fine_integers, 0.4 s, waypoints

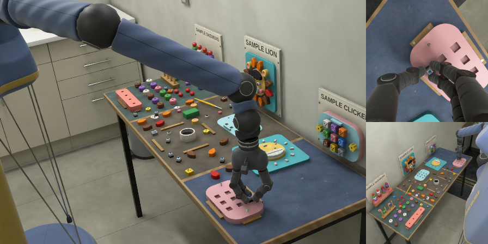R 314 -1088 841, 0 0 -100, -41 91 0, 5, tips 0 -14 176, 15 14 178, -15 14 178. Base. Camera -620 -1880 1735, 59 67 -45, 71 -70 -11
31419,-108844,84070,-6632,30701,10,527,0,-1400,17581,1517,1403,17766,-1517,1352,17771,0,0,0

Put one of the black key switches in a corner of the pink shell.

31446,-108882,83997,-6640,30705,29,1274,0,-1800,17581,1517,1703,17766,-1517,1706,17788,1,-2,1
